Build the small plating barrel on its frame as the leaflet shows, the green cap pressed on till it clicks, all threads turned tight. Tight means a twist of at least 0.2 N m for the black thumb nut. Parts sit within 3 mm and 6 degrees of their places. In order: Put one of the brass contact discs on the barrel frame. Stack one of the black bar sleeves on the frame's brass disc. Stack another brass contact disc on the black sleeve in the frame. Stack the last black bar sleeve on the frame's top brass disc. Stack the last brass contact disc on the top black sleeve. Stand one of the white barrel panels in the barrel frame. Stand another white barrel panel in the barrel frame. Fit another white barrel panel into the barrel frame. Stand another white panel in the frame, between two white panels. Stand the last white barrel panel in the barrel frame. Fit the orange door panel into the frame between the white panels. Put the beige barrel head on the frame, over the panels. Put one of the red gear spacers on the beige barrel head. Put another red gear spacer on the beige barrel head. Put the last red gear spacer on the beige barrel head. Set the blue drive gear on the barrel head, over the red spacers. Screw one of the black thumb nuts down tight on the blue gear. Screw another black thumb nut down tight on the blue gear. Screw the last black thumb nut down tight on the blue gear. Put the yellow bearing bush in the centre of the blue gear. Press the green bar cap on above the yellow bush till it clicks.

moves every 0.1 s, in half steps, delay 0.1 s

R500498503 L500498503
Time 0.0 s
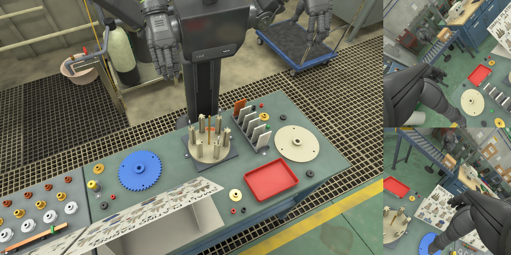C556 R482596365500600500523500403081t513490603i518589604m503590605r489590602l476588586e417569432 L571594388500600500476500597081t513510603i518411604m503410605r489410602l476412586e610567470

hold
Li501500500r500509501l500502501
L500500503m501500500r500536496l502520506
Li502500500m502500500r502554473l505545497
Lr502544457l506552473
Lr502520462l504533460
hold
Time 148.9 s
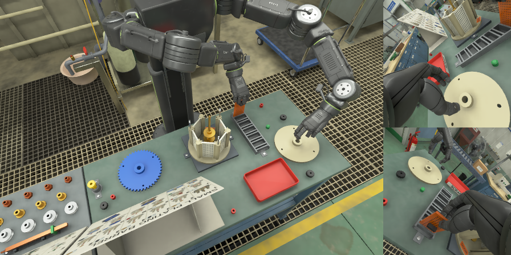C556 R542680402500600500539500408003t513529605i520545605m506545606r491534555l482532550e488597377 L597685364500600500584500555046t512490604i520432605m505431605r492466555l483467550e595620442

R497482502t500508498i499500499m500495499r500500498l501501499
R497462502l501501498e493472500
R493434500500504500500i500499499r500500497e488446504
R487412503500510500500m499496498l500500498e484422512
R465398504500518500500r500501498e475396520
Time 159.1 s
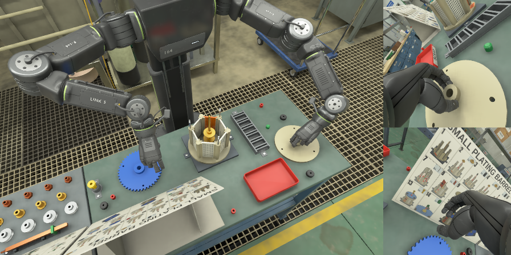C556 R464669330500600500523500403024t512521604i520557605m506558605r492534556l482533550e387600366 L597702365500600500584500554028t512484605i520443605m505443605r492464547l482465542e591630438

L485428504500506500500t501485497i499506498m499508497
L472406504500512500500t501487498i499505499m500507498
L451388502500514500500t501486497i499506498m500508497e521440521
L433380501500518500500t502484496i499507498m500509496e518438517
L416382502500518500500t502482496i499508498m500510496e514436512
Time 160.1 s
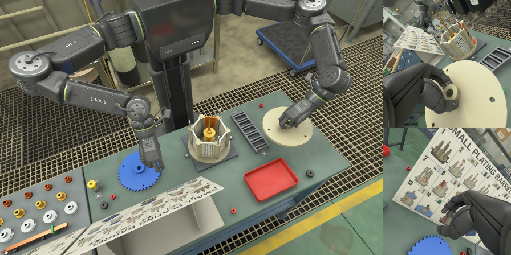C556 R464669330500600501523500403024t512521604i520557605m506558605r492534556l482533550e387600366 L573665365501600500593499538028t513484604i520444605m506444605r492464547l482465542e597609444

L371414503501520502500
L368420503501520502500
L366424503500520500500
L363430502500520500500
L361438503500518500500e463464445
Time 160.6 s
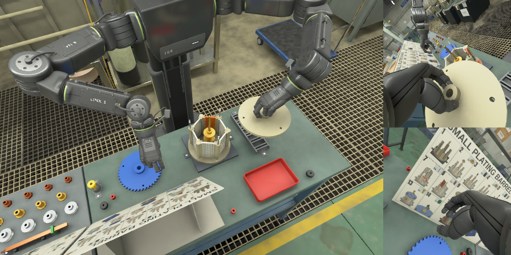C556 R464669330500600501523501403024t512521604i520557605m506558605r492534556l482533550e387600366 L551651365500600500596500526028t513484604i520444605m506444605r492464547l482465542e594603439

L360444505500518503500e456464440
L358456506500518503500e450468435
L360466505500518503500e444472434
L371486503500518500500
L390504504500516500500
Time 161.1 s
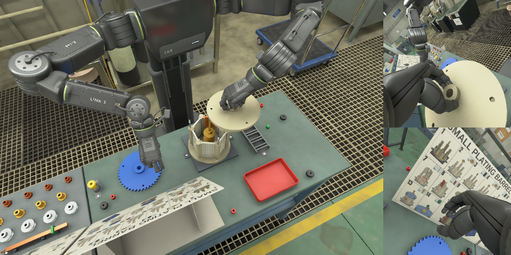C556 R464669330500600500523500403024t512521604i520557605m506558605r492534556l482533550e387600366 L521640365500600500599500513028t513484604i520444605m506444605r492464547l482465542e584595426

L420524504498512501500
L448536505498510501500
L472530504
hold
hold
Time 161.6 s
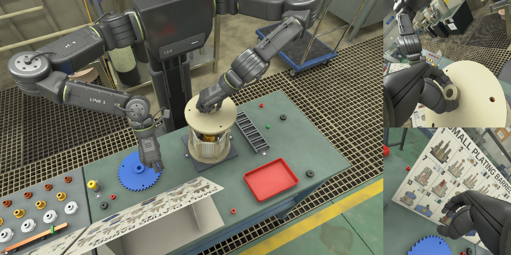C556 R464669330500600501523500403024t512521604i520557605m506558605r492534556l482533550e387600366 L507645365500600500600500505028t513484604i520444605m506444605r492464547l482465542e579597420

hold
L501498504
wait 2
L501502502501500502500
L500506503
L500514503
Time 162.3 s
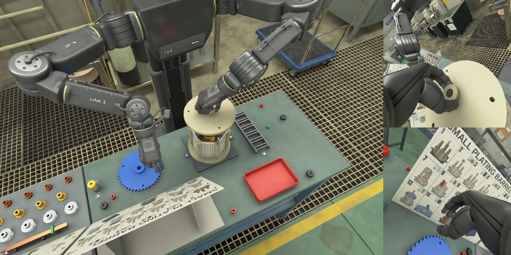C556 R464669330500600501523500403024t512521604i520557605m506558605r492534556l482533550e387600366 L507646365500600500600500505028t513484604i520444605m506444605r492464547l482465542e579598419

L500522503
L500530503e499514496
L501534504e499516496
L502532503e495512494
L502528503500500500500
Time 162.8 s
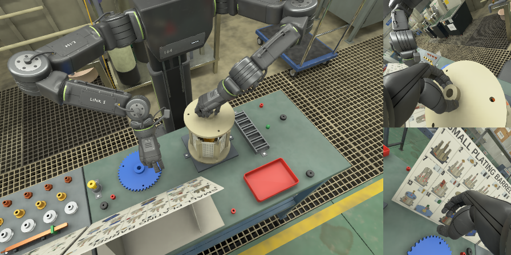C556 R464669330500600500523500403024t512521604i520557605m506558605r492534556l482533550e387600366 L506651365499600501600500505028t513484604i520444605m506444605r492464547l482465542e578600419

L501520504
L501514504
L500512503
L500512503
L500512503
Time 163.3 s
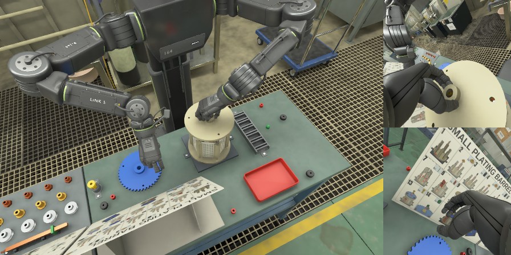C556 R464669330500600501523500403024t512521604i520557605m506558605r492534556l482533550e387600366 L507655365500600501600500505028t513484604i520444605m506444605r492464547l482465542e578602419

L501512504
L501510504t500481496m499508497
hold
hold
hold
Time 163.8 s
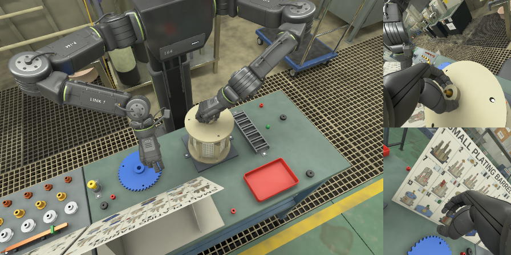C556 R464669330500600501523500403024t512521604i520557605m506558605r492534556l482533550e387600366 L507658365499600501600501505028t512484604i520444605m505444605r492464547l482465542e578604418

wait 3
L502496503
hold
hold
L502510503
L501522504
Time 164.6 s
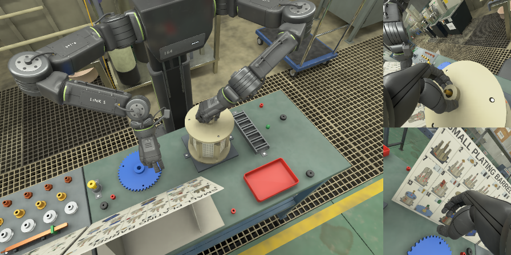C556 R464669330500600501523500403024t512521604i520557605m506558605r492534556l482533550e387600366 L507658365500600501600500505028t512484605i520444605m505444605r492464547l482465542e579604418

L501536504
L500542503
L501540502
L500532503
L501524504e498512497
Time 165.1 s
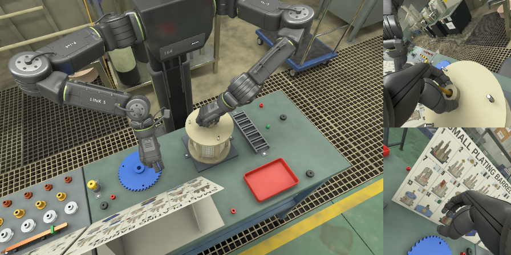C556 R464669330500600501523500403024t512521604i520557605m506558605r492534556l482533550e387600366 L507664365500600501600500505028t512484604i520444605m505444605r492464547l482465542e578607418

L501518504t501486497i499506498m500506498e498508497
Lt500495499i500502499m500502499e499504498
L500506503t500501500i500499500m500499500
L501502502t500501500i500499500m500499500
Lt500502500i500498500m500498500
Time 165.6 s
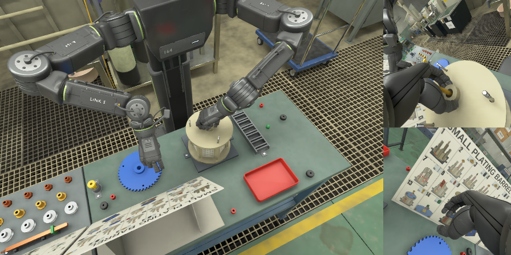C556 R464669330500600500523500403024t512521604i520557605m506558605r492534556l482533550e387600366 L507668365500600501600500505030t512485604i520443605m505442606r492464547l482465542e578609418

Lt500502500i500498500m500498500
Lt500505500i500493500m500493500r500501501l500501501
Li500493500m500492500r500503503l501502502
Lt501501500i500494500r500501505l500501503
L501496504r500501504l501501505
L501480504l500501504
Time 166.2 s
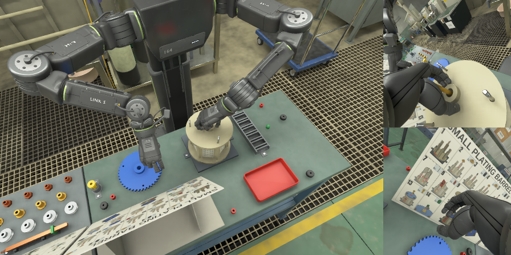C556 R464669330500600501523500403024t512521604i520557605m506558605r492534556l482533550e388600366 L507669365500600501600500505043t512490605i520435605m505434606r492467549l482466544e578609418

L501460504t500499500r500499503l500500503
L500432503t500499500r500499503l500500501e498462501
R504498505 L501410504t500497500i500503500m501503500r500500503l501500502
R514496512 L504402505t500495500i500505500m501505500
R530490522 L510406510t500495500m500506500
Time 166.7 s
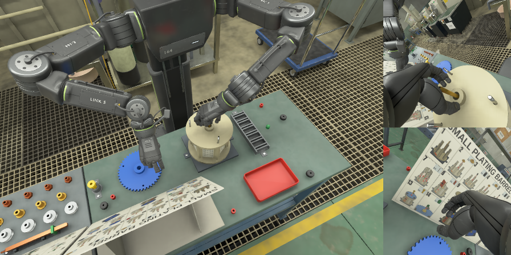C556 R464669330500600501523501403024t512521604i520557605m506558605r492534556l482533550e387600366 L507660365500600501600500505042t513488605i520434605m505433606r492466554l482467549e578605418

R555484536 L527428525t500495500i500505500m500506500
R578478546 L548454539t500496500i500505500m500505500e537480542
R603474549 L571484559t500496500e555494561
R619470547 L589510573t500497499i500501500m500503499e567506580
R632468537 L600530584t500491498i499504499m500505498r500500499l500500499e572518596
